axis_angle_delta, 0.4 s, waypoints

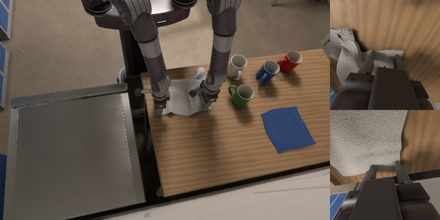R 473 0 44, 0 -1 -100, 100 -3 0, 55. L 482 224 44, 0 0 -100, 100 0 0, 55. Camera 875 -119 987, -37 14 -92, 20 98 7

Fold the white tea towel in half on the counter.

right position: 0.0 0.0 -0.4; rotation: -0.34 0.94 -0.03 0.2; gripper: 4.5
left position: 0.1 0.0 -0.4; rotation: -0.06 0.10 -0.99 0.5; gripper: 4.5
